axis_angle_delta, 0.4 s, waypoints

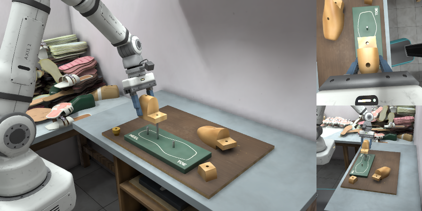R 492 -109 129, -9 -35 -93, -99 17 3, 54. Camera -254 -734 568, 73 56 -40, 60 -80 -4

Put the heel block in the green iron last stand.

position: 0.0 0.0 -1.2; rotation: 0.60 0.79 0.09 0.3; gripper: 4.4
